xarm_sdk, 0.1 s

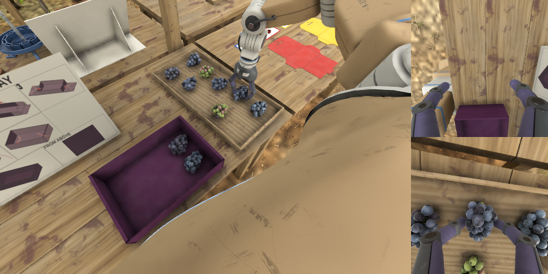R 383 -503 32, 0 0 -100, -99 -15 0, 46, tips 0 -31 146, 0 31 146. L 301 321 191, 0 0 -100, 100 2 0, 111, tips 0 64 146, 0 -63 147. Base. Head -40 59. Camera 70 -44 585, 38 -33 -86, -65 -76 0
right.set_servo_cartesian([383.4, -503.4, 31.8, -179.8, -0.2, -81.3])
right.set_gripper_position(308)
right.move_thumb(0.0, -30.8, 146.2)
right.move_index(0.0, 31.5, 146.4)
left.set_servo_cartesian([300.5, 321.2, 191.1, -179.9, -0.1, 91.1])
left.set_gripper_position(745)
left.move_thumb(0.0, 63.9, 146.3)
left.move_index(0.0, -63.2, 146.8)
base.move(0.0, 0.0, 0.0)
head.move(-40.3, 59.5)

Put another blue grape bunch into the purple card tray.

right.set_servo_cartesian([382.6, -503.0, 60.3, -179.8, -0.2, -81.3])
right.set_gripper_position(210)
right.move_thumb(0.0, -23.8, 145.1)
right.move_index(0.0, 22.0, 144.1)
left.set_servo_cartesian([300.8, 321.0, 191.1, -179.9, -0.1, 91.1])
left.set_gripper_position(749)
left.move_thumb(0.0, 63.7, 146.8)
left.move_index(0.0, -63.3, 146.8)
base.move(0.1, -0.1, 0.0)
